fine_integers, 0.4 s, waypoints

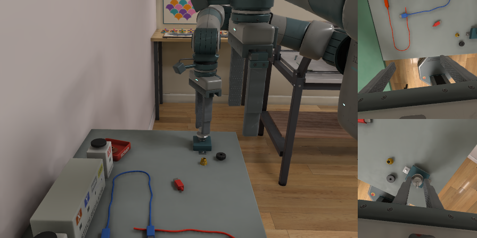R 527 -112 66, 0 0 -100, 31 -95 0, 35. L 495 223 253, 0 0 -100, 0 -100 0, 128. Camera 631 774 483, -3 -91 -40, -100 3 1
52728,-11235,6627,-31008,-4909,-8,3491,49485,22342,25311,31414,2,-32,12800

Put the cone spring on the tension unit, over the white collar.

52700,-11174,7729,-30990,-4887,122,3491,49492,22352,25316,31419,2,-17,12800
